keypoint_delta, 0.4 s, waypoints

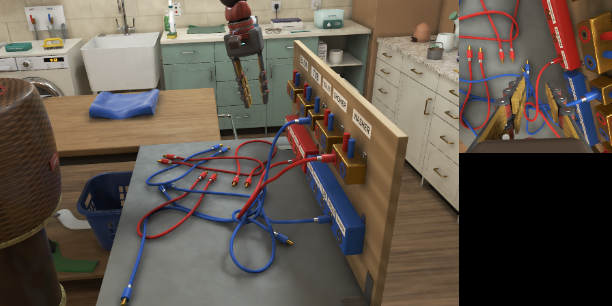R 58 367 1094, 19 98 -5, 95 -20 -24, 35. Base. Camera 664, -2 44 90, 100 4 0

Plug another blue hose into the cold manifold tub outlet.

R500517500 B500500500
